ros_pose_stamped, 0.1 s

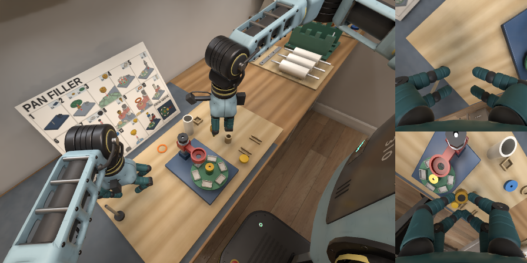R 403 -37 167, 0 0 -100, 67 -74 0, 19, tips 19 -17 130, 19 19 131, -19 7 131, -19 -4 131. L 487 248 100, 0 0 -100, -55 -83 0, 32, tips 19 24 109, 19 -24 109, -19 -24 109, -19 24 109. Base. Camera 204 262 608, 43 -43 -79, -74 -67 -3
right_pose: {position: {x: 0.4027, y: -0.0366, z: 0.1668}, orientation: {x: 0.933, y: 0.361, z: -0.001, w: 0.001}}
right_gripper: {position: 0.0195}
right_thumb: {thumb_x: 0.0186, thumb_y: -0.0170, thumb_z: 0.1304}
right_index: {index_x: 0.0186, index_y: 0.0187, index_z: 0.1309}
right_middle: {middle_x: -0.0186, middle_y: 0.0068, middle_z: 0.1307}
right_ring: {ring_x: -0.0186, ring_y: -0.0041, ring_z: 0.1309}
left_pose: {position: {x: 0.4871, y: 0.2476, z: 0.0996}, orientation: {x: -0.957, y: 0.288, z: 0.001, w: 0.002}}
left_gripper: {position: 0.0319}
left_thumb: {thumb_x: 0.0186, thumb_y: 0.0241, thumb_z: 0.1090}
left_index: {index_x: 0.0186, index_y: -0.0239, index_z: 0.1090}
left_middle: {middle_x: -0.0186, middle_y: -0.0237, middle_z: 0.1090}
left_ring: {ring_x: -0.0186, ring_y: 0.0239, ring_z: 0.1092}
base: {forward: 0.0000, left: 0.0000, turn_left: 0.000}

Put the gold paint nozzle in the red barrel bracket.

right_pose: {position: {x: 0.4059, y: 0.0263, z: 0.1632}, orientation: {x: 0.914, y: 0.405, z: 0.002, w: -0.001}}
right_gripper: {position: 0.0050}
right_thumb: {thumb_x: 0.0186, thumb_y: -0.0072, thumb_z: 0.1273}
right_index: {index_x: 0.0186, index_y: 0.0023, index_z: 0.1251}
right_middle: {middle_x: -0.0186, middle_y: -0.0088, middle_z: 0.1230}
right_ring: {ring_x: -0.0186, ring_y: 0.0111, ring_z: 0.1229}
left_pose: {position: {x: 0.4870, y: 0.2479, z: 0.0995}, orientation: {x: -0.957, y: 0.288, z: 0.001, w: 0.001}}
left_gripper: {position: 0.0322}
left_thumb: {thumb_x: 0.0186, thumb_y: 0.0243, thumb_z: 0.1091}
left_index: {index_x: 0.0186, index_y: -0.0242, index_z: 0.1091}
left_middle: {middle_x: -0.0186, middle_y: -0.0240, middle_z: 0.1091}
left_ring: {ring_x: -0.0186, ring_y: 0.0242, ring_z: 0.1093}
base: {forward: 0.0000, left: -0.0001, turn_left: 0.000}
